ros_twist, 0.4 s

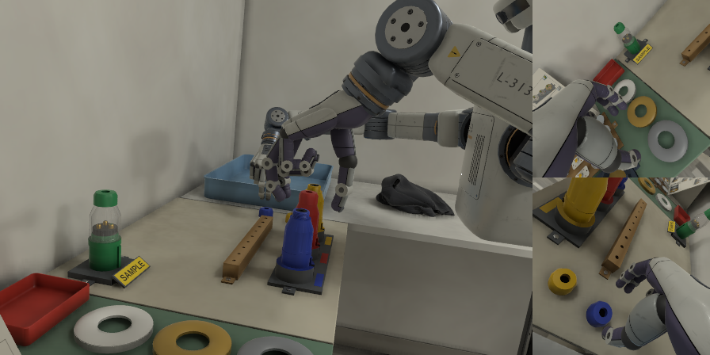R 589 -294 853, 0 0 -100, 1 100 0, 58, tips 15 10 124, 23 83 126, 6 83 125, -10 40 66, -21 39 60. L 416 386 1033, 0 0 -100, -97 26 0, 59, tips 15 -10 124, 24 -84 126, 6 -84 126, -10 -40 66, -21 -39 60. Camera 374 938 1171, 17 -96 -21, -98 -20 9

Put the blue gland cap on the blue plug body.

right_twist: {linear: {x: 0.001, y: 0.000, z: -0.025}, angular: {x: 0.00, y: 0.00, z: 0.01}}
right_gripper: {position: 0.058}
right_thumb: {thumb_x: 0.000, thumb_y: 0.000, thumb_z: 0.000}
right_index: {index_x: 0.000, index_y: 0.000, index_z: 0.000}
right_middle: {middle_x: 0.000, middle_y: 0.000, middle_z: 0.000}
right_ring: {ring_x: 0.000, ring_y: 0.000, ring_z: 0.000}
right_little: {little_x: 0.000, little_y: 0.000, little_z: 0.000}
left_twist: {linear: {x: 0.000, y: 0.000, z: 0.000}, angular: {x: 0.00, y: 0.00, z: 0.00}}
left_gripper: {position: 0.059}
left_thumb: {thumb_x: 0.000, thumb_y: 0.000, thumb_z: 0.000}
left_index: {index_x: 0.000, index_y: 0.000, index_z: 0.000}
left_middle: {middle_x: 0.000, middle_y: 0.000, middle_z: 0.000}
left_ring: {ring_x: 0.000, ring_y: 0.000, ring_z: 0.000}
left_little: {little_x: 0.000, little_y: 0.000, little_z: 0.000}
